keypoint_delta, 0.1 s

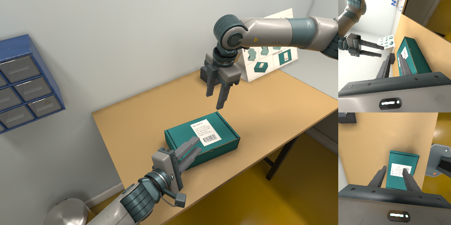R 136 487 545, -4 99 10, 39 10 -92, 60. L 53 534 378, 62 20 76, 16 91 -38, 30. Base. Camera 692, -4 71 71, 100 6 0

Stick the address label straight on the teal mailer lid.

R501501499 L501500499 B500500500
